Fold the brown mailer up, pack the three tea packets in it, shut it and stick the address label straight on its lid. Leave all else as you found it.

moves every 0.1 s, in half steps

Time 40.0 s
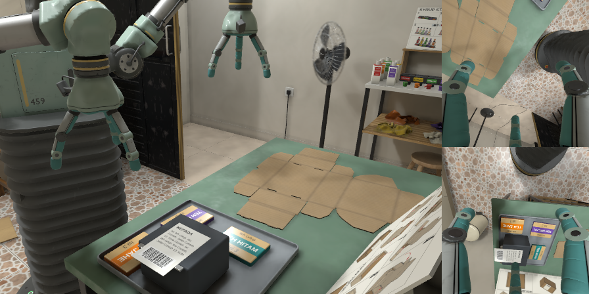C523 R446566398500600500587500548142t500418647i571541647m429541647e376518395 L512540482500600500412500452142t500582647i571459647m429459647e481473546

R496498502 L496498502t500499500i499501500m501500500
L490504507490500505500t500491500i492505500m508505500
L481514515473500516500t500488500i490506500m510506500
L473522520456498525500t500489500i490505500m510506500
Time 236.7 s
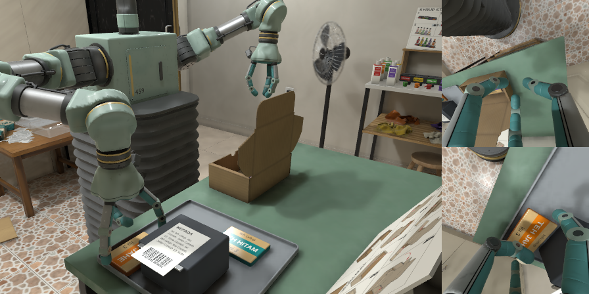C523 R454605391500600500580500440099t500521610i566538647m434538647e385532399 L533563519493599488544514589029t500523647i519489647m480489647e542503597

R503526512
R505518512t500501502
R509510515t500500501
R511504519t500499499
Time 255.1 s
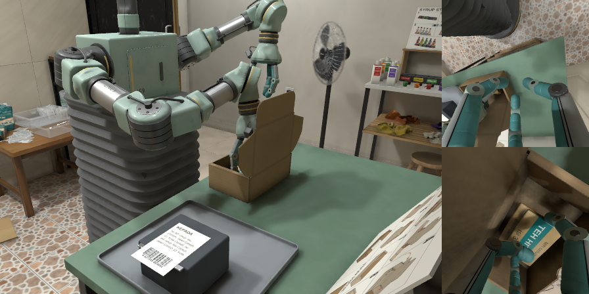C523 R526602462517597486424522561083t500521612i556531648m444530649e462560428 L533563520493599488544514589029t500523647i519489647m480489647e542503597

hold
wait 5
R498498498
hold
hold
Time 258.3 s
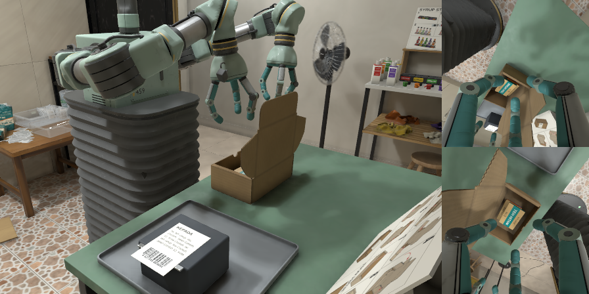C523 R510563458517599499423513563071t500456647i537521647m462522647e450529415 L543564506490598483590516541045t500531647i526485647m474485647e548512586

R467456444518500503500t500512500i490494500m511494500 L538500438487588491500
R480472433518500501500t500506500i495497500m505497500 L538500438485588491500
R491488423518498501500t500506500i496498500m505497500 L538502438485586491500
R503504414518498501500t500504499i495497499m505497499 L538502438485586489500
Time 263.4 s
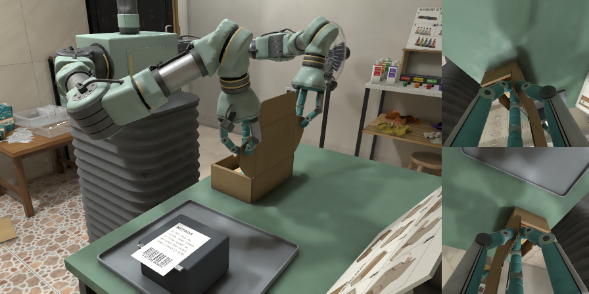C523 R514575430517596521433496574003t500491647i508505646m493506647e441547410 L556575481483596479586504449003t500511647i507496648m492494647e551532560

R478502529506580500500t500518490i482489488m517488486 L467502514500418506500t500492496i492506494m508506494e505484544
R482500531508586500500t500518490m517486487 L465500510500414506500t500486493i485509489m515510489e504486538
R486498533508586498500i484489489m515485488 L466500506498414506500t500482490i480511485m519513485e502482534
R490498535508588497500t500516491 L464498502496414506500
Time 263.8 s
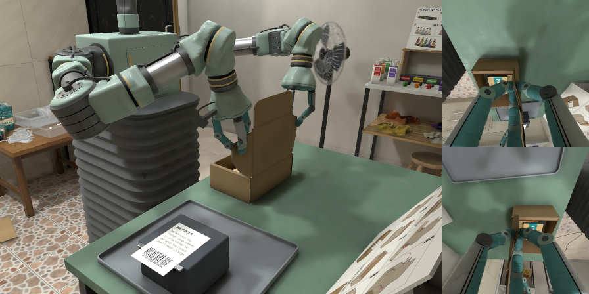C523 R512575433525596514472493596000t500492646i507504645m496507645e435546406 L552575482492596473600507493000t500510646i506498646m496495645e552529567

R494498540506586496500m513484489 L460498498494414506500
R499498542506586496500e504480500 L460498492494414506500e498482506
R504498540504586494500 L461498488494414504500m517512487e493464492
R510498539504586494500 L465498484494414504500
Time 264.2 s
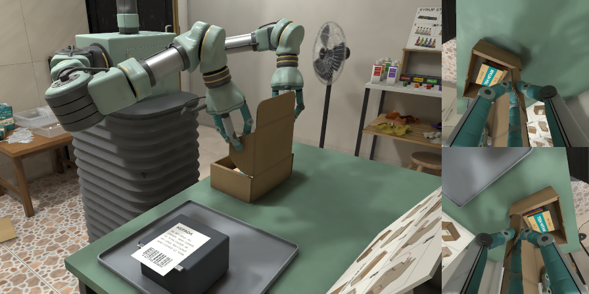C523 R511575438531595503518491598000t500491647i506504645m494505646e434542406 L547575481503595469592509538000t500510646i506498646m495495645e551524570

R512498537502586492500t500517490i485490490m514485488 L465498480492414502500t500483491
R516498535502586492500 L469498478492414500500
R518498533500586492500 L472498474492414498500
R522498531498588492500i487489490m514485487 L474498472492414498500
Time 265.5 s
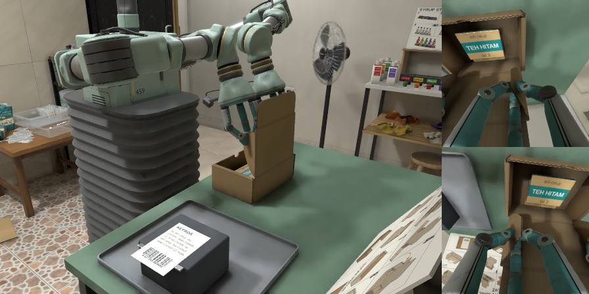C523 R518575446528592473588487547000t500491646i505505645m494505646e448524415 L541575474531593478527513595000t500510646i505497646m495496646e543506553

R490492497502474502500t500509496i492494495m509494494 L500492508502526500500t500491496i490506494m509506494
R482490493502448504500t500499500i499500500m501500500 L505488516504552502500t500501500i499500500m501500500
R479490487504432506500t500499500i501501500m499501500 L511488523504568504500t500501500i501499500m499499500
R479490483502428504500t500498499i502501499m498501499 L512490525504572504500t500502499i502499499m498499499
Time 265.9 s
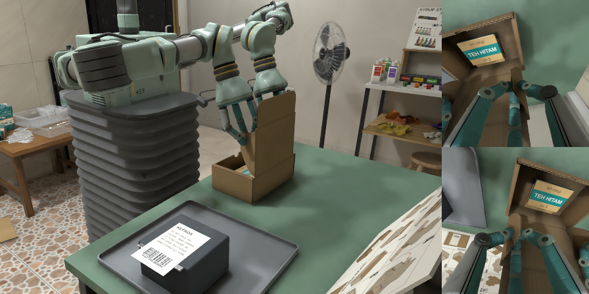C523 R516575445531593480577488563003t500489647i506506646m492506647e444528412 L541575476525593474545512588003t500513647i507496647m493494646e545509558

R479490481502430504500t500497499i503501499m497501499 L514490525504570502500t500502499i503498499m497499499
R477482479502432504500t500493499i507503500m493503500e460546473 L514482527504568502500t500507499i508495500m493496500
R469456480500434504500t500488499i511505501m489505500e459520477 L514456533504566500500t500516499i515491501m485493501
R465426482500442504500t500489500i510504502m491505501e469490486 L512432541504560500500t500518499i514492501m486493501
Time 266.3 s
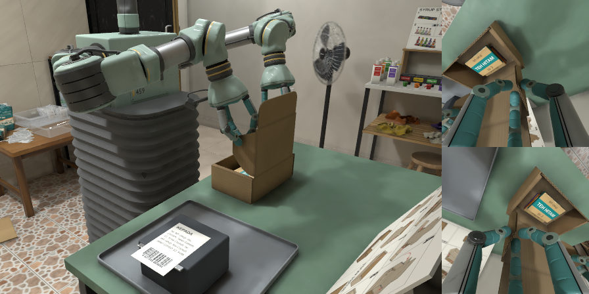C523 R513572442533594493549489586018t500481646i513509645m486508646e437534407 L543572480513594469574511566021t500522646i514492646m486491646e549515567

R484396495500470502500t500495500 L507428543504546500500t500509500
R511374511502504500500t500500501 L504442540502530500500t500500501
R546368531504538498500t500502500i502501500 L502464536502516500500i502499500m498499500
R572374543504564498500m499500500 L502484534t500497500
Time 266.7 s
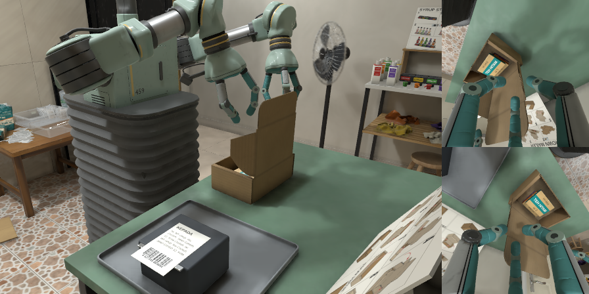C523 R512558442533594497540489591029t500476647i519511647m481512647e437523409 L544564485507595468586510550040t500530647i523486647m477486647e549514574

R587398551504580498500 L502492534
R595424554504588496500 L502496534
R597462556504590494500 L502496534
R593492552504586494500 L500496530
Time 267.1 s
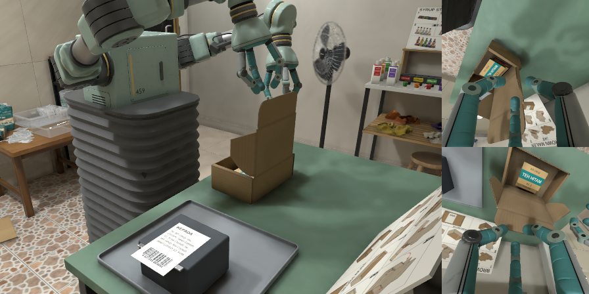C523 R525543449530594486573486567030t500477646i520512646m480512647e451504425 L545562490506595468587510549040t500528647i524486647m476486646e549514579

R568506538504564494500 L499498522
hold
R514502507500516496500
hold
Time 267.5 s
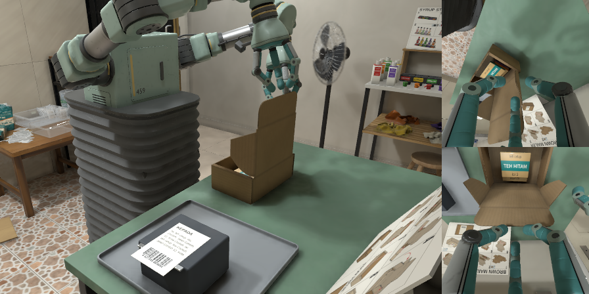C523 R536543455526594479591483538030t500477646i520512646m480512647e459501435 L545563494506595468587511549040t500528647i524486647m476486646e549514581

hold
hold
R494514504500500500500t500504500i497498500m504498500
R490532503t500505500i496497500e507530486
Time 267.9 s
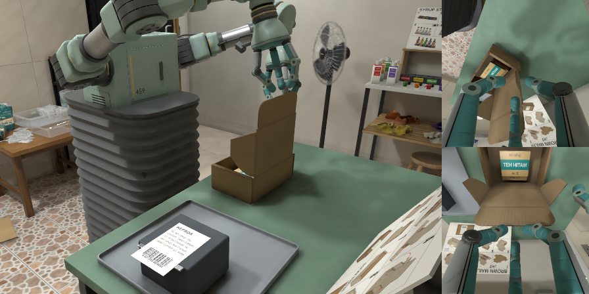C523 R536544455527594478591483538028t500478646i519511647m481511647e459501435 L545562494506595469587510549040t500528647i524486647m476486646e549514582

R488546503t500505500m504497500
R488550501t500505500i496497500m504497500
R490536501500502500500t500505500i496498500m504497500
Rt500505500i496498500m505498500
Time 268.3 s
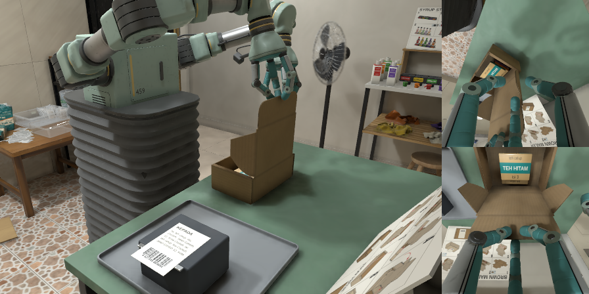C523 R535550455526594478591483538017t500484647i515508647m485508647e459505432 L545563494506595469587510549040t500528647i524486647m476486646e549514582

Rt500505500i495498500m505498500
Rt500505500i496498500m505497500
Rt500505500i495497500m505497500
R496498500500500498500t500505500i495497500m501499499
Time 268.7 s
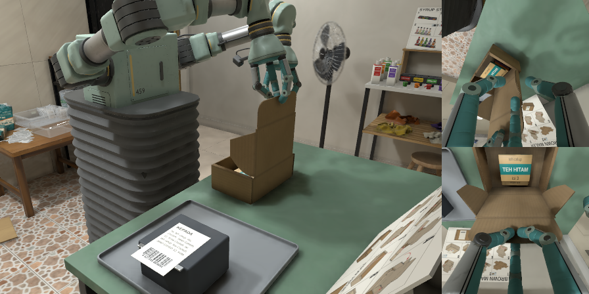C523 R535552455526594478591483537006t500490647i510506647m489506648e459506432 L545562494506595469587510549040t500528647i524486647m476486646e549514582

R490500505493500490500t500506500i495497500
R481500511483500479500t500504499i496498499m503498498
R475502516478500473500t500505496i493496495m511494495
R471502520478500473500t500509494i487493491m517490491
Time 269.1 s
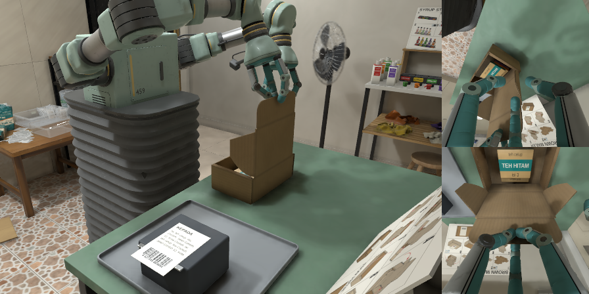C523 R534552456532591473590480538003t500493647i508504648m488507648e457505431 L545563494506595469587510549040t500528647i524486647m476486646e549514582

R471504520480500475500t500513492i483491488m521488487
R473506520481500477500
R473508518483498477500t500512493
R473510520483498479500
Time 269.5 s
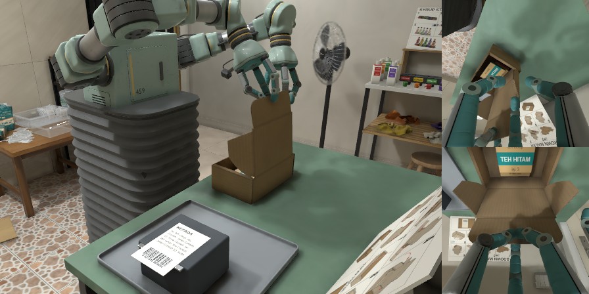C523 R530553459545581463587471541001t500493646i507502646m490506648e455502430 L545562494506595469587510549040t500528647i524486647m476486646e549514582

R469514522483500479500
R464520526481500479500
R464528528481500477500
R464534528483500479500
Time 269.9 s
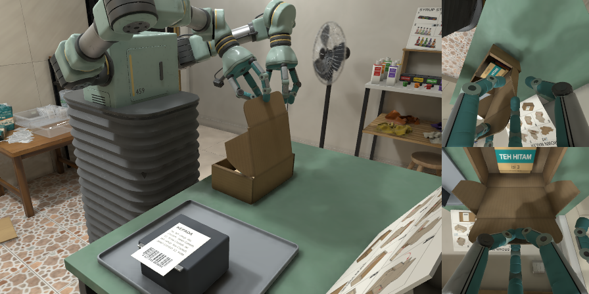C523 R525555463554571455583465544001t500494646i506503646m490506647e455499432 L545562494506595469587510549040t500528647i524486647m476486646e549514582

R466540526485500479500
R469546522485500481500m519489488
R473552520487500483500e536512532
R477554517487500487500e538520530
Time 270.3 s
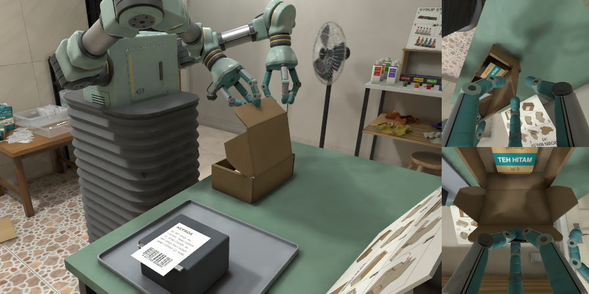C523 R521561466562560449578460548000t500494646i506503646m491505646e459498437 L545562494506595469587510549040t500528647i524486647m476486646e549514581

R483556511489500489500
R488556507491500489500i485492490
R492558503493500492500
R496558500494500494500t500510494i488494492m517490491
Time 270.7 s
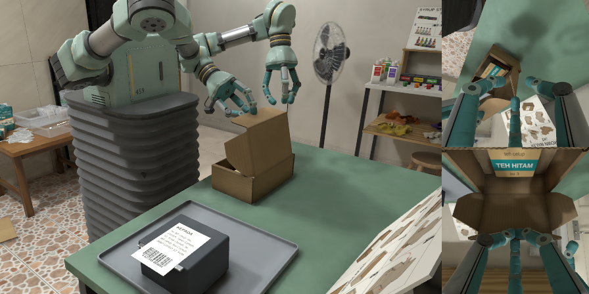C523 R519567468567551446574456551002t500492647i506502646m488506647e464500443 L545562494506595469587510549040t500528647i524486647m476486646e549514581

R498548498t500507497i493497496m513493495
R498536496500502502500t500506497i495498497m514493495
hold
hold
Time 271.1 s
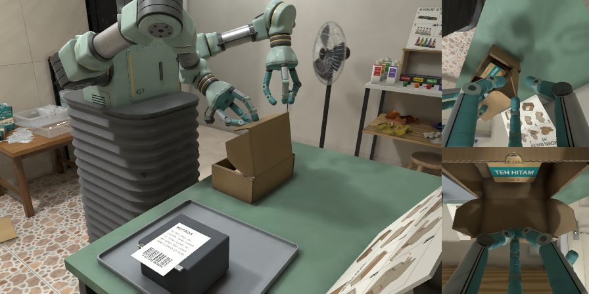C523 R520572468568548445573456552008t500492647i507502646m482510651e468503445 L545563494506595469587510549040t500528647i524486647m476486646e549514581

R496506498
hold
hold
R492480503507500508500t500501498i496498497m506497496 Lt500508500i508496500m492496500
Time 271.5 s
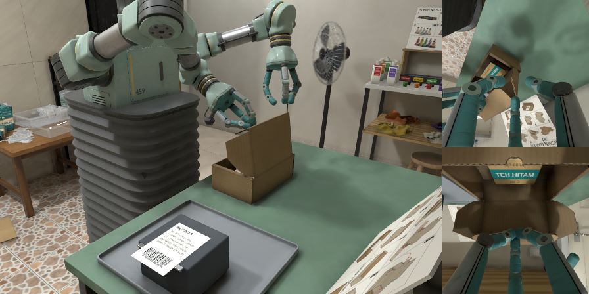C523 R520573468567549445574456551001t500493646i507503646m491505647e468503445 L545562494506595469587510549040t500528647i524486647m476486646e549514581

R488458505513500517500t500489501i508505500m495503499 Lt500509500i508495500
R486438507517500523500t500479501i521512501m482511500
R485430509518500525500t500472501i524515501m477513501 Li503498500
R485426509520500525500m479512500e450470461
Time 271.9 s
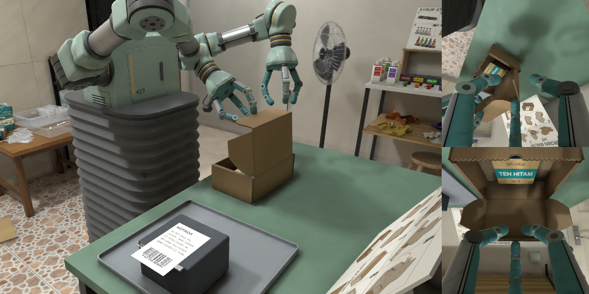C523 R518568469563558448577460549028t500478647i519510647m481512647e462498441 L545563494506595469587510549056t500537647i531482647m469482647e549514581

R486424507524498528500m485508499e450478459 L498494498
R489422491528490532500i504502500m496502499e440500432 L499488488502496504500
R494420468532478536500m501499500e427524409 L500478474505490510500
R500424434538464540500m503498500e419560387 L501466454509480521500
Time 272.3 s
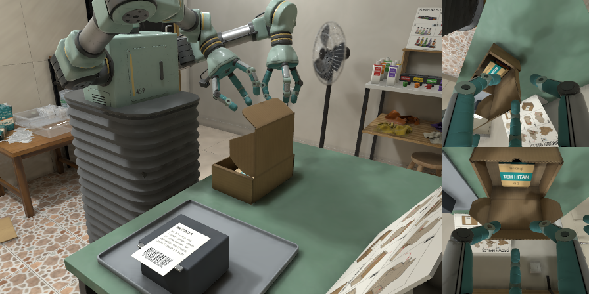C523 R516555469552575460583467546059t500463647i532518647m466520646e453496432 L546561493505595469586512550058t500537647i532481647m468482647e549513580

R506432406541452545500e421582387 L502456438512474527500
R509448388545444545500e436592404 L502450430512470531500
R511466382545438545500e464588434 L502448428514470531500
R511486382545438545500 L502446430512470531500
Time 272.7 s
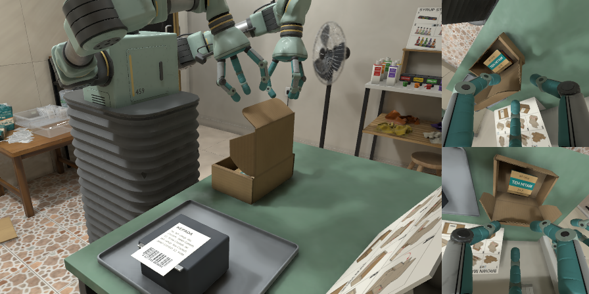C523 R517547454537592492576475560058t500463647i532518647m467519647e442508417 L546555482494597476575520563058t500537647i532481647m468482647e546507567

R513502391543440543500 L504448434512470531500
R509508420534454530500 L501460450509478523500
R505506456
hold
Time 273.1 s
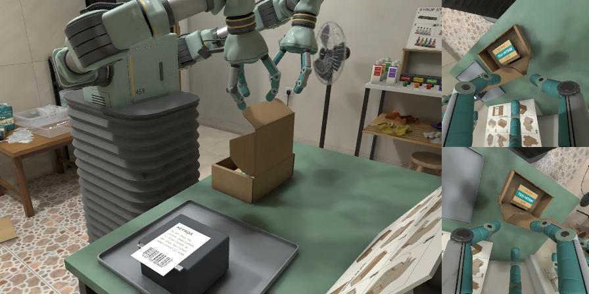C523 R519548440518597519563474574058t500463647i532518647m467519647e443515415 L546549474484597481563526574058t500537647i532481647m468482647e542503554

R496498498502496502500
hold
hold
hold
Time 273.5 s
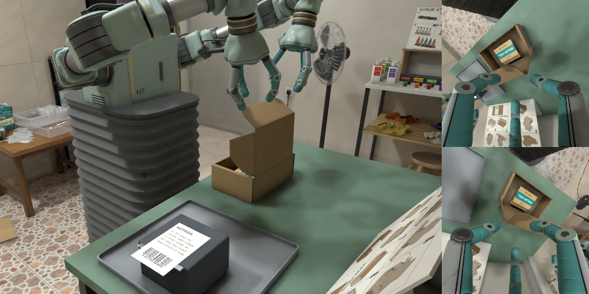C523 R518548440517597520561474574058t500463647i532518647m467519647e444515415 L546548473483597480562526574058t500537647i532481647m468482647e542503553

R500498500
hold
R502496500 L502496500500498500500
R510494497 L510492497
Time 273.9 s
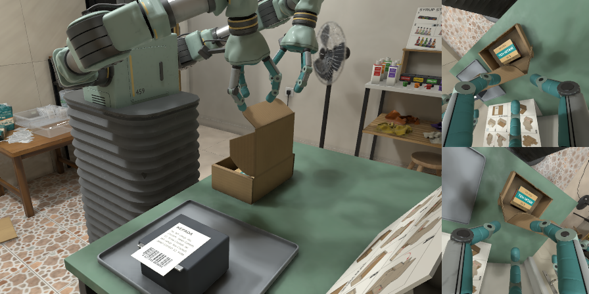C523 R519548440516597520562474574058t500463647i532518647m467519647e444515415 L546548473483597480562526574058t500537647i532481647m468482647e542503553

R514500493500498500500 L514500495
R512520495 L510520495
R504538498 L504538500
R496546504 L496546504
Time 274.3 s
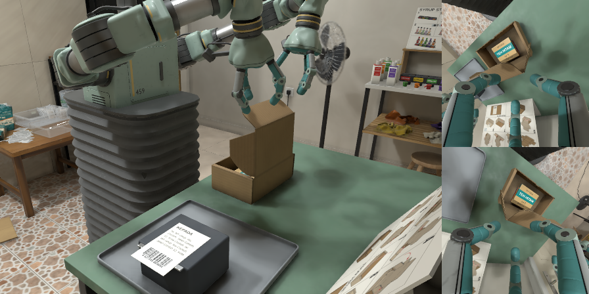C523 R521550439516597520561474575058t500463647i532518647m467519647e446517416 L548550472483597480561526575058t500537647i532481647m468482647e542505552

R488544507 L487544509
R481538515 L481538515
R477532517 L477534519
R477530519 L477532519
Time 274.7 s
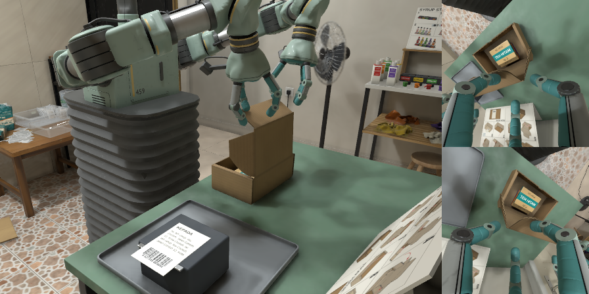C523 R519557440516597520561474575058t500463647i532518647m467519647e444521413 L547556473483597480561526575058t500537647i532481647m468482647e544508555

R477530517 L479532519
R481532517 L479534517
R483536513502500502500 L481536515502500502500
R487538511504500504500 L485538511504500504500i501501500
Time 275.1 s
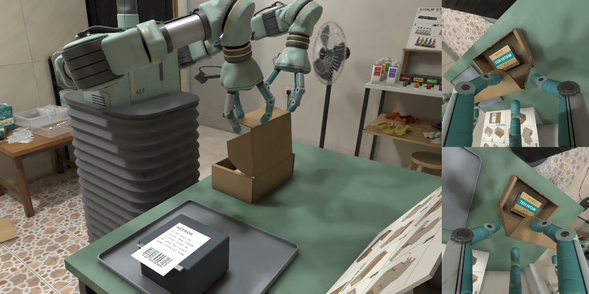C523 R516562442516597520561474575058t500463647i532518647m467519647e442525411 L544562476483597480561526575058t500537647i532481647m468482647e546511558

R490540507508500506500 L492542507505498510500
R494544504515500509500 L496546504505498516500e507532484
R498546500525502510500 L500548502504498526500
R502548498538504508500 L502548500500496538500
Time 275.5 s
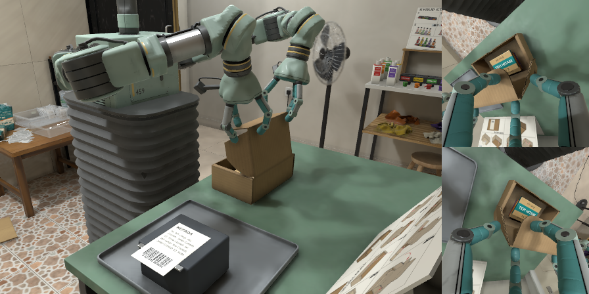C523 R515569444512596527562471573058t500463647i532519647m467519647e441530410 L542569477476596483559528576058t500537647i532481646m468482647e547515557

R502542496548506503500 L504544498493494548500
R500536498556510495500 L502536500485490553500e521598511
R498528502561512490500 L498528500476488557500e523618521
R498524506561516482500 L494524500468484556500i499500500e522634535
